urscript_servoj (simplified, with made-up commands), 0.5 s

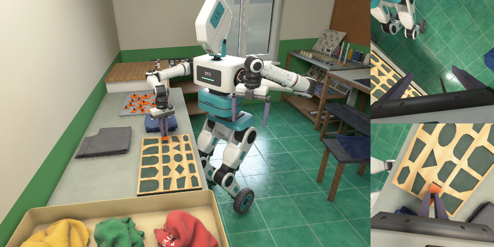R joints 86 11 -85 79 -94 93 -11, 491 -10 838, 0 0 -100, 98 -19 0, 13. L joints 161 84 -131 112 -72 115 -129, 320 430 1014, 0 0 -100, -35 94 0, 128. Torso joints 275. Base. Camera 1172 1007 1529, -56 -69 -46, -76 65 -4
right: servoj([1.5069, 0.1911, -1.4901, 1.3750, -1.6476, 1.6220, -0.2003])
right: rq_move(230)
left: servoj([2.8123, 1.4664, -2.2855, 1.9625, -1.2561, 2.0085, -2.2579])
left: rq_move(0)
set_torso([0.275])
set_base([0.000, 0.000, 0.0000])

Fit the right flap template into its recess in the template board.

right: servoj([1.4740, 0.1895, -1.5113, 1.3592, -1.6741, 1.5874, -0.2050])
right: rq_move(242)
